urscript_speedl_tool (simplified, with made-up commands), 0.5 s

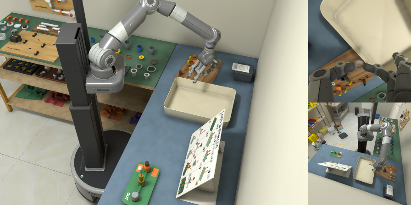R 319 1256 1507, -2 100 -1, -88 -3 -48, 20, tips 0 -24 158, 30 100 174, 0 20 160, -30 100 174. Base. Camera 1413, 0 71 70, 100 0 0

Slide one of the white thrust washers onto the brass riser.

speedl(in_tool([0.148, 0.234, -0.046, 0.00, -0.01, -0.05]), a=5)
rq_move(246)
set_thumb([0.000, 0.000, 0.000])
set_index([0.000, 0.000, 0.000])
set_middle([0.000, 0.000, 0.000])
set_ring([0.000, 0.000, 0.000])
set_base([0.000, 0.000, 0.000])
